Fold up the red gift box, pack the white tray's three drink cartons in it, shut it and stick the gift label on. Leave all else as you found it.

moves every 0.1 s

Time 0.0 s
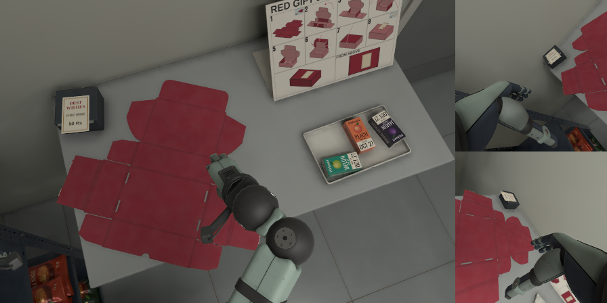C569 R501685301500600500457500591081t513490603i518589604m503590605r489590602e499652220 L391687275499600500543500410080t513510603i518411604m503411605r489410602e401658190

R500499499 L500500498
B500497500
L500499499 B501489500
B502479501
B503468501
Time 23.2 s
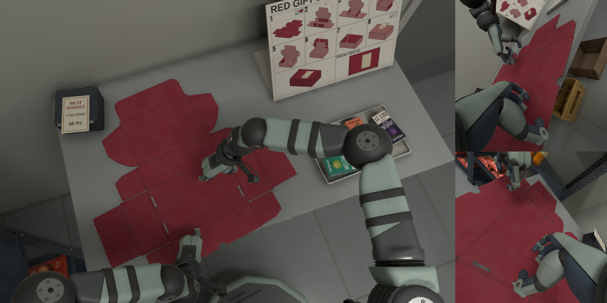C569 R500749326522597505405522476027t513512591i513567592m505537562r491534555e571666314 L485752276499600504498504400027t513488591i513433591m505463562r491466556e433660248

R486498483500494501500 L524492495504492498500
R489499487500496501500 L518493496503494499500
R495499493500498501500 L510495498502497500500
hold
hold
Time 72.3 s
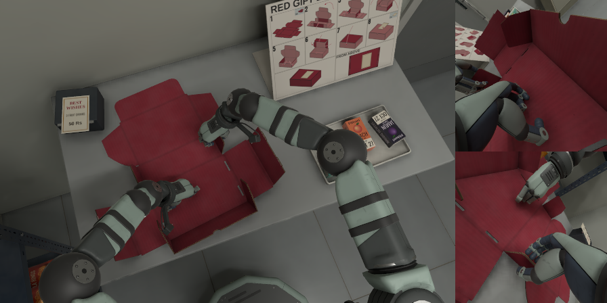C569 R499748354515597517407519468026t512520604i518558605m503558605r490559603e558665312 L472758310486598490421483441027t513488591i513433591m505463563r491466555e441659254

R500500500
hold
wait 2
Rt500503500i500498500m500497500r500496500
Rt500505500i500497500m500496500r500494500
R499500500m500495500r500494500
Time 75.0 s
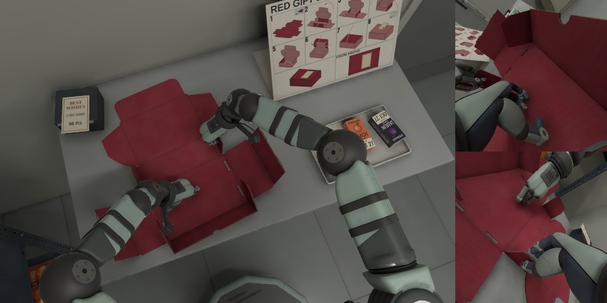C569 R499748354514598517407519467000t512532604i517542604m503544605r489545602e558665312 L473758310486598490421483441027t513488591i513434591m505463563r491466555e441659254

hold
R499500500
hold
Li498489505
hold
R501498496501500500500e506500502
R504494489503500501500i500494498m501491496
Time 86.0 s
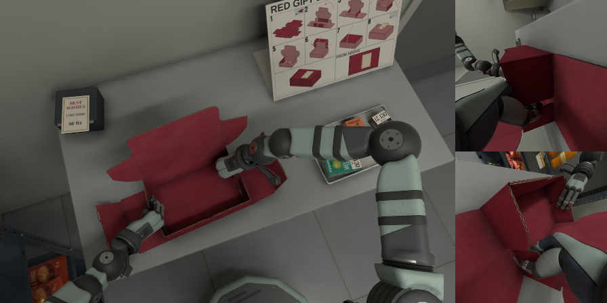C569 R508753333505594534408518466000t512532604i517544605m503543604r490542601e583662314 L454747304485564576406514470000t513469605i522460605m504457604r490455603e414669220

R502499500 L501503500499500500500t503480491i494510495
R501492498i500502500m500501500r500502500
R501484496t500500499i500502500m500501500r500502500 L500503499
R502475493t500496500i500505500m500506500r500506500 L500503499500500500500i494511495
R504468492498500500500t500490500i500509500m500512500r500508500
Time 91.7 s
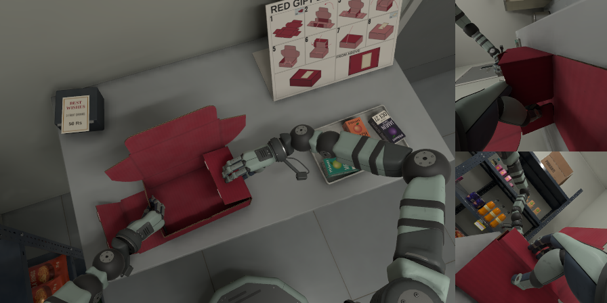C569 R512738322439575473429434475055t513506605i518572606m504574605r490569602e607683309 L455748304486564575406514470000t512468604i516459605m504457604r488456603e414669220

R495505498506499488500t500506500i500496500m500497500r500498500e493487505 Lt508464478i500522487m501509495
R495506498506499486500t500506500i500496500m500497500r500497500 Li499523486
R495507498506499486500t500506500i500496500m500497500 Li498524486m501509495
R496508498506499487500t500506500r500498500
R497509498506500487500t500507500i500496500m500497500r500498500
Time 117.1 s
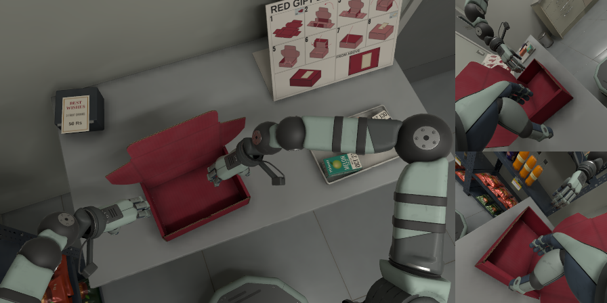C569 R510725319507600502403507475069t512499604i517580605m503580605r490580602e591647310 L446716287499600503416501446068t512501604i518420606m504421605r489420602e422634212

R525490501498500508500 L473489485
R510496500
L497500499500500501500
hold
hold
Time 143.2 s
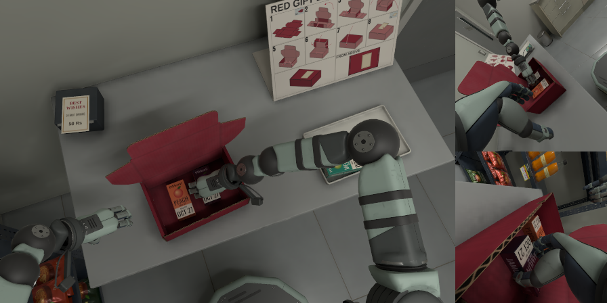C569 R492754320487595528407498463045t513510604i517568605m503568606r489568602e571659314 L439713282498600505416501446068t512501604i518420605m504420605r489419602e421633207

R502494499
R503487498i500501500m500501500r500501500
R504475495t500499500i500501500m500501500r500502500
R506465492t500497500i500503500m500503500r500504500
R510460492500502500500t500494500i500506500m500506500r500507500
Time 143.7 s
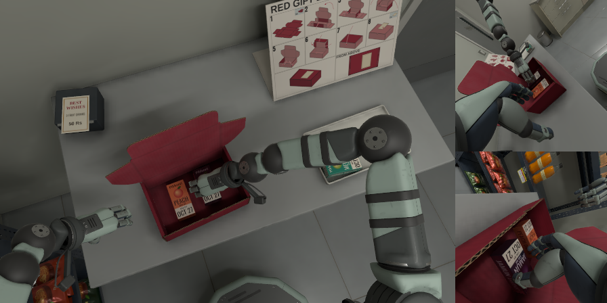C569 R493744318487595528407498463050t513508605i517570605m503570606r489571602e575651312 L439713283498600505416501446068t512501604i518420605m504420605r490419602e421632206

R515460493500504500500t500491500i500509500m500509500r500509500
R524468497500510500500i500508500m500508500r500508500
R534479501500516500500
R545491505500523499500
R552499509500528499500
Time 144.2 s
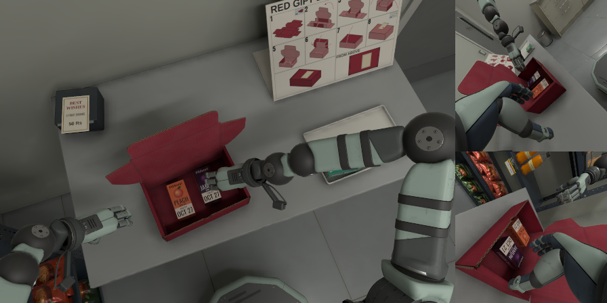C569 R508730318494595531401498486069t513499605i517580605m503580606r489580602e590639307 L439713282498600505416501446068t512501604i518420605m504420605r489419602e421633206

R556503510500530500500e540502489
R557503511500530500500e539504488
R557503511500530500500e533504487
R556503511500531500500e529501486
R556504511500531499500e525503487
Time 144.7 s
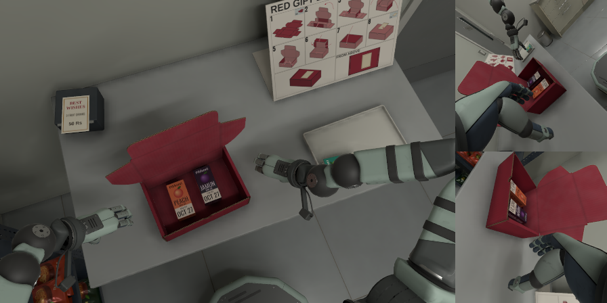C569 R538732325511595528409498541069t513499605i517580605m503580606r489581602e611641301 L439713283498600505416501446068t512501604i518420605m504420605r489419602e421633207

R556503511500530499500
R556503511500530499500
R557504511500531499500
R556503512500531499500
R556503512500530499500
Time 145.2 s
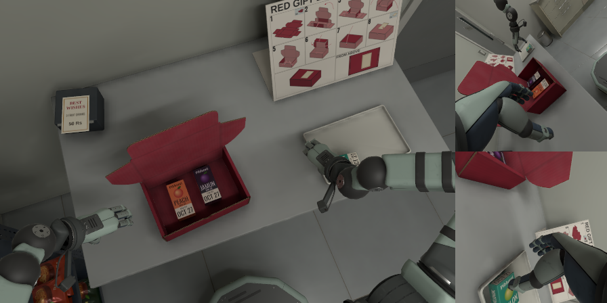C569 R569734332525595517445499584069t513499605i517580605m503580606r489581602e622641294 L439713283498600505416501446068t512501604i518420605m504420605r490419602e421633207

R553503511500528499500e509502493
R546502509500525500500
R528501505500515500500
R510500501500505499500
hold
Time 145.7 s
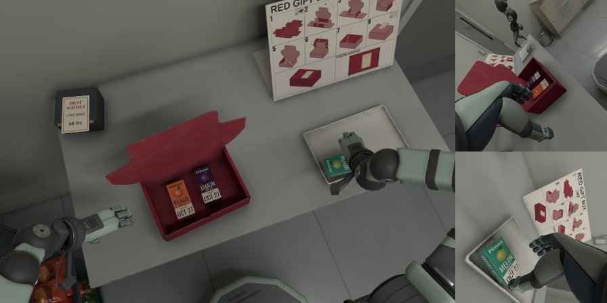C569 R587736336529595507477500597069t513499605i517580605m503580606r489581602e626642291 L440713283498600504416501446068t512501604i518420605m504420605r489419602e421633207

hold
hold
R500499499
R500499499
R499499499
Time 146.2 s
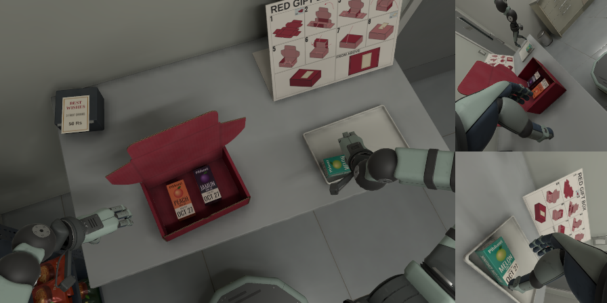C569 R587736336530595507477500597069t513499605i517580605m503580606r489581602e625642291 L439713283498600505416501446068t512501604i518420605m504420605r490419602e421633207

hold
hold
hold
R498515496
R495530494
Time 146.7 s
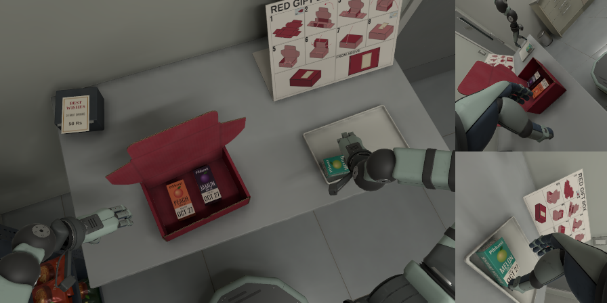C569 R587738335530595507477500597069t513499605i517580605m503580606r489581602e624643293 L439713282498600505416501446068t512501604i518420605m504420605r490419602e421633207

R496531496
R498524499500500501500
R500520499
R500518498
R500511498
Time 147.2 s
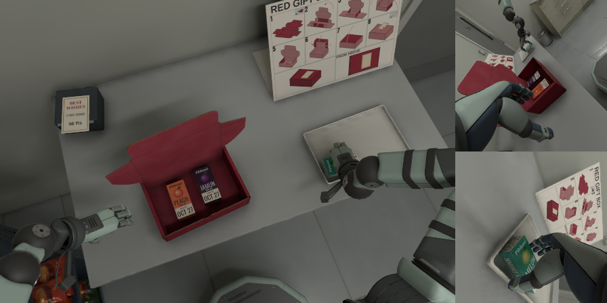C569 R586751334530595507477500597069t513499605i517580605m503580606r489581602e620650299 L439713283498600505416501446068t512501604i518420605m504420605r489419602e421633206

hold
hold
R500499499
Rt500502500i500498500m500499500r500499500
Rt500505500i500494500m500495500r500495500
Rt499508500i500491500m500492500r500492500
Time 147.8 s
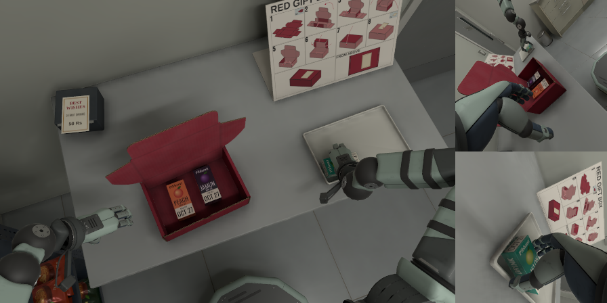C569 R586753334530595507477500597063t513502605i517576605m503577606r489578602e619651300 L439713283498600505416501446068t512501604i518420605m504420605r490419602e421633207

Rt499510500i500490500m500490500r500490500
Rt500511500i500489500m500489500r500489500
Rt500511500i500501500m500489500r500489500
Rt501500500i501500500m500500499r500495500
Rt500505500i500498500r500499500
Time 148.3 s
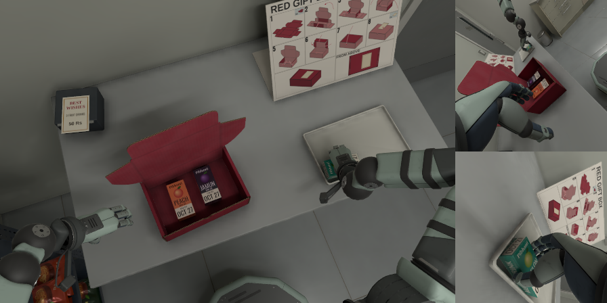C569 R586753334530595507477500597048t513509605i518570605m503568606r489567603e619651300 L439713283498600504416501446068t512501604i518420605m504420605r489419602e421633207

Rt500510499i500494500m500500499
Rt500511499i500494500m500498500r500498499
R501496499t500511499i500493500m500495500
R501482499t500511499i500492499e505492493
R500466499e507483487
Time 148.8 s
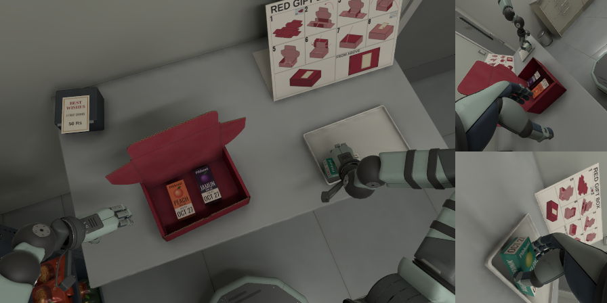C569 R586748334530595507477500597045t513510605i518568606m503568606r489567602e621649298 L439713283498600504416501446068t512501604i518420605m504420605r489419602e421633206

R498457499501499500500e505477485
R495457498500497499500e502477486
R484463499499492500500e498479489
R471469499499487500500e494480494
R458473500499481500500
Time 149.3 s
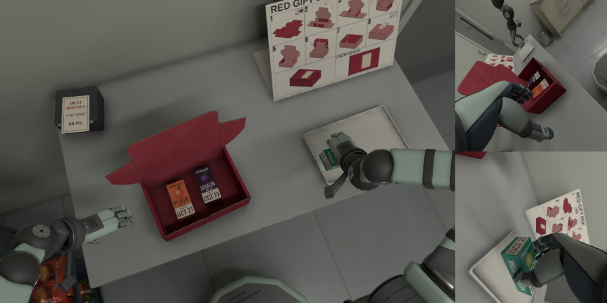C569 R576729334528595511462501593045t513510605i518567605m503568606r489566602e622638291 L439713283498600505416501446068t512501604i518420605m504420605r489419602e421633207

R448477498498476501500
R443480495498473501500
R443482490499472501500
R443485484499471502500
R444487480499470502500
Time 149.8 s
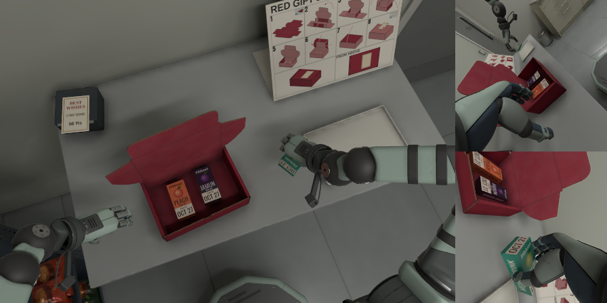C569 R545719329518596520422502562045t513510605i518567605m503568606r489566602e613631293 L439713283498600505416501446068t512501604i518420605m504420605r489419602e421633207

R445488478500470502500e482498510
R445490476500470502500
R445494477500470502500
R444498478501470502500
R444504481502470502500
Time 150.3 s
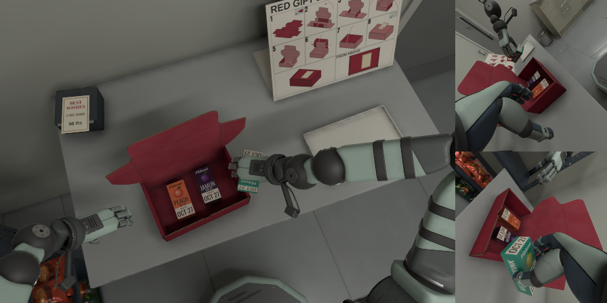C569 R518716318504596526401499517045t513510605i518567605m503568606r489566602e599629299 L439713283498600505416501446068t512501604i518420605m504420605r489419602e421633207

R443510483502470501500
R443514486502471501500
R446516488502473501500
R461512491502480501500
R479507494501488501500e481513506
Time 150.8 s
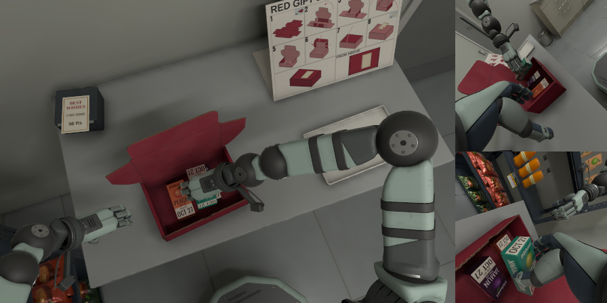C569 R489723311489595528405499467045t513510605i518567605m503568606r489566602e575635306 L439714283498600504416501446068t512501604i518420605m504420605r489419602e421633206

R493502497
R500500499500499501500
Rt500512498m501496498r501499501
hold
R501499500
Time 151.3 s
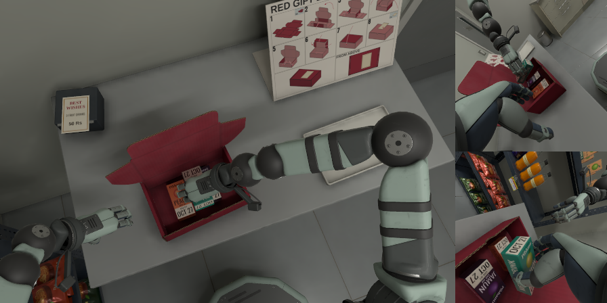C569 R487724310487595528407498463045t513510604i518567605m504568605r490566602e573637306 L439713282498600505416501446068t512501604i518420605m504420605r489419602e421633206

hold
Rt500512499r500498500
R503499500
hold
hold
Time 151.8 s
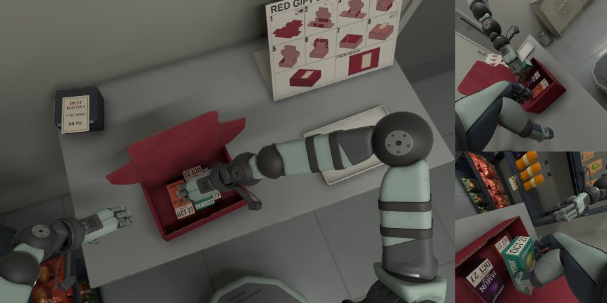C569 R487724310487595528407498463045t513510604i518567605m504568605r490566603e574637306 L439713282498600505416501446068t512501604i518420605m504420605r489419602e421633206

hold
R497515501507500503500
R493532503514500506500
R493539505514500506500
R495535506511500505500
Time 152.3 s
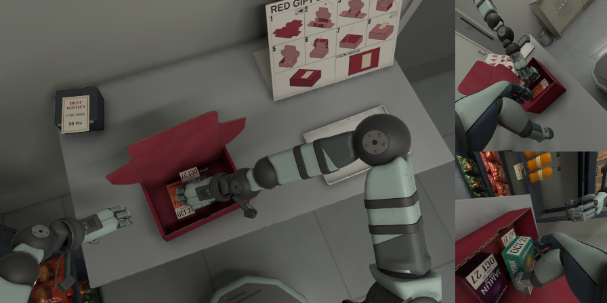C569 R484737313480588543407497463045t513510604i518567605m504568605r490565603e569644309 L439713282498600505416501446068t512501604i518420605m504420605r489419602e421633206

R497526504507500504500
R499517502
R500510501
R501507500
R501504499
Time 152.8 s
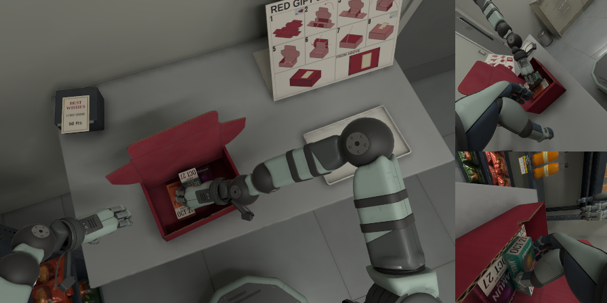C569 R483745314478586547407496463045t513510604i518567605m504568604r490565603e566652311 L439713282498600505416501446068t512501604i518420605m504420605r489419602e421633206

hold
hold
R501501499500499500500
hold
R502501499500500500500 L502499500
hold
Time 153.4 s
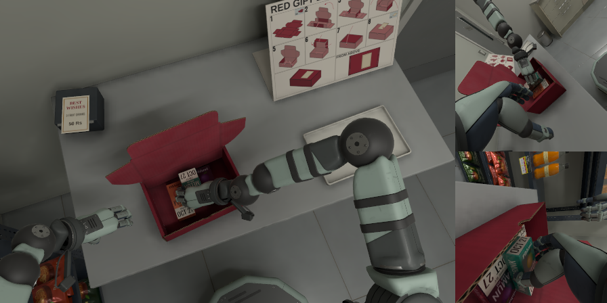C569 R483745314478585547407496463045t513510604i518567605m504568604r490565603e566653311 L439713283498600505416501446068t512501604i518420605m504420605r490419602e421633206

Rt502512499m499496500r500498500
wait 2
Rt501506500i500497500m500498500r500499500
R501499499t499500500i501500500m501500500r500501500
R502495499498500499500t500499500i500501500m501501500e502498500
R503489498497500499500r500502500e505494499
R505476495495500498500t500499500i500501500m500501500e509482496
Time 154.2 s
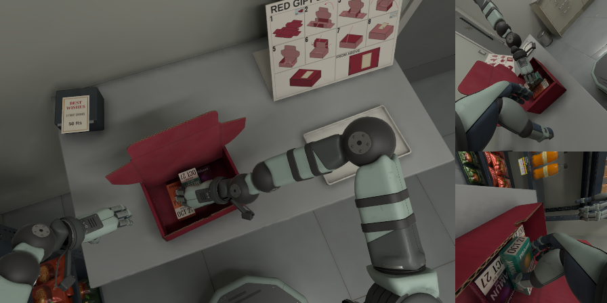C569 R484743314479587545407497463048t513508604i518569605m504569605r489566603e567651311 L439713283498600505416501446068t512501604i518420605m504420605r490419602e421633207

R507465492492500496500i500501500m500501500r500502500e510472492
R507465492491500496500t500496500i500505500m500505500r500506500e510473491
R506472494493500496500t500495500i500506500m500506500r500510500e508481493
R504484497496500498500i499505500r500508500e505490496
hold
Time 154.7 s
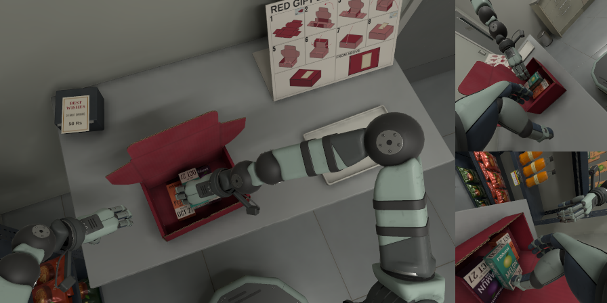C569 R486728311484593534407498463058t513504605i518574605m504574605r489575603e572640308 L439713282498600505416501446068t512501604i518420605m504420605r490419602e421633207

hold
Rm500501500
R501499499 B499500500
B490501499
B476503498
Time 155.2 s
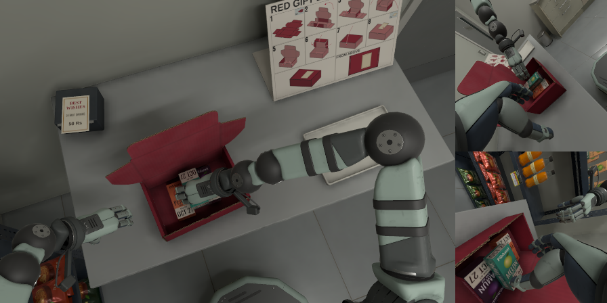C569 R486728311484593534407497463060t513503605i517575605m504576605r489576603e573640306 L439713283498600504416501446068t512501604i518420605m504420605r489419602e422633205

B464505497
B461506497
B470505498
hold
hold
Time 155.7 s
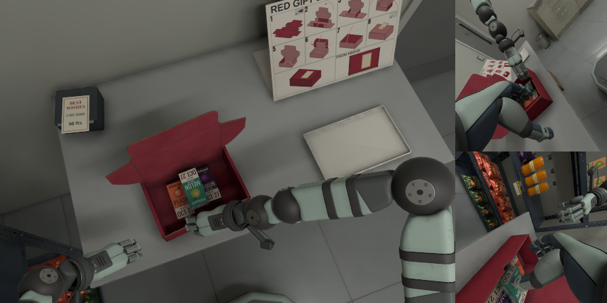C569 R493727292484592535407497464060t513503605i517575605m504576605r489576603e578640291 L446712264498600506415501447068t512501604i518420605m504420605r490419602e427633191

hold
hold
hold
hold
hold
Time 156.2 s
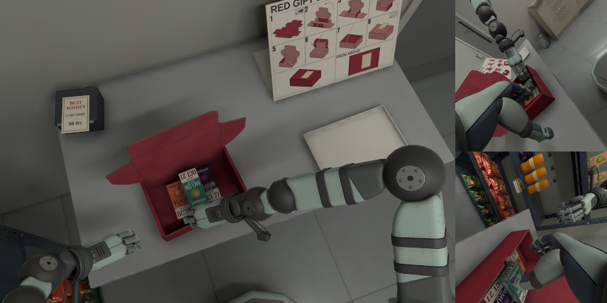C569 R492728296484593534407497464060t513503605i517575605m504576605r489576603e578639292 L445713268498600505415501447068t512501604i518420605m504420605r490419602e426632192

hold
hold
hold
R509489513492505508500t500502500i500498500m500498500r500499499 L499493510502493491500t500497500i500501500m500503500r500502500
R517478524484510517500t500505500i500496500m500495500r500496499 L496486518505486481500t500494500i500505500m500505500r500505500
